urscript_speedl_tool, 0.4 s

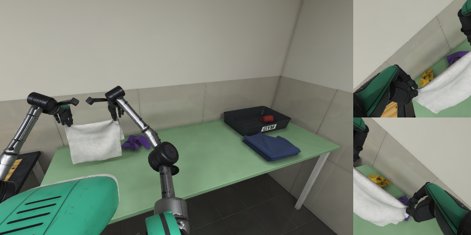R -329 394 789, -8 98 19, -40 -21 89, 0, tips 16 35 125, 22 49 125, 8 50 125, -13 47 122, -28 49 110. L -528 392 718, -6 98 20, 27 21 -94, 0, tips 15 -35 124, 22 -50 125, 2 -48 126, -13 -46 121, -28 -49 110. Base. Camera 774, 0 45 89, 100 -1 0

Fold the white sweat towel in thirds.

speedl(in_tool([0.000, 0.000, 0.000, 0.00, 0.00, 0.00]), a=5) # right
rq_move(255) # right
set_thumb([0.000, 0.000, 0.000]) # right
set_index([0.000, 0.000, 0.000]) # right
set_middle([0.000, 0.000, 0.000]) # right
set_ring([0.000, 0.000, 0.000]) # right
set_little([0.000, 0.000, 0.000]) # right
speedl(in_tool([0.000, 0.000, 0.000, 0.00, 0.00, 0.00]), a=5) # left
rq_move(255) # left
set_thumb([0.000, 0.000, 0.000]) # left
set_index([0.000, 0.000, 0.000]) # left
set_middle([0.000, 0.000, 0.000]) # left
set_ring([0.000, 0.000, 0.000]) # left
set_little([0.000, 0.000, 0.000]) # left
set_base([0.025, -0.249, 0.006])
